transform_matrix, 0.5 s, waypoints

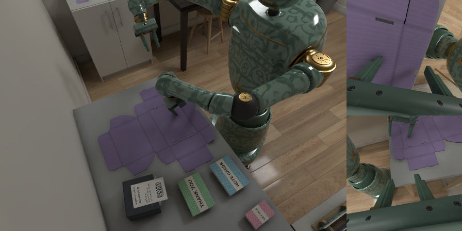R 489 -307 157, -2 74 -67, 100 2 -1, 44. L 485 7 34, -39 0 -92, -92 -1 39, 93. Base. Camera 781 513 799, -24 -52 -82, -89 46 -3
right matrix: -0.007 1.000 -0.017 0.489 0.674 0.017 0.738 -0.307 0.738 -0.006 -0.674 0.157; gripper: 0.044
left matrix: 0.009 -0.921 -0.389 0.485 -1.000 -0.008 -0.004 0.007 0.000 0.390 -0.921 0.034; gripper: 0.093
base: 0.000 0.000 0.000

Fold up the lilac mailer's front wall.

right matrix: -0.011 1.000 -0.020 0.492 0.674 0.022 0.739 -0.307 0.739 -0.005 -0.674 0.156
left matrix: 0.007 -0.994 0.113 0.450 -1.000 -0.007 0.008 0.008 -0.007 -0.113 -0.994 0.046; gripper: 0.053
base: 0.000 0.000 0.001
